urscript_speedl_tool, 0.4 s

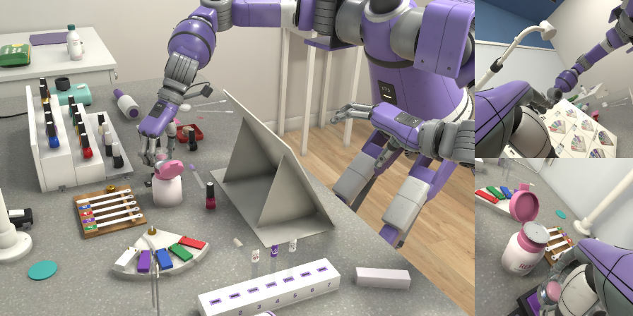R -182 548 985, 0 100 0, -60 1 -80, 35, tips 15 22 124, 24 72 125, 7 72 125, -10 40 61. L 244 404 808, -45 73 51, 60 68 -43, 96, tips 15 12 123, 21 -106 124, 4 -106 125, -13 -107 122. Base. Camera 613, 0 48 88, 100 -1 0

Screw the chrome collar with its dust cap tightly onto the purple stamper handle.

speedl(in_tool([0.000, 0.000, 0.001, -0.01, 0.00, 1.37]), a=5) # right
rq_move(202) # right
set_thumb([0.000, 0.000, 0.000]) # right
set_index([0.000, 0.000, 0.000]) # right
set_middle([0.000, 0.000, 0.000]) # right
set_ring([0.000, 0.001, -0.008]) # right
speedl(in_tool([0.000, 0.000, 0.000, 0.00, 0.00, 0.00]), a=5) # left
rq_move(0) # left
set_thumb([0.000, 0.000, 0.000]) # left
set_index([0.000, 0.000, 0.000]) # left
set_middle([0.000, 0.000, 0.000]) # left
set_ring([0.000, 0.000, 0.000]) # left
set_base([0.000, 0.000, 0.000])
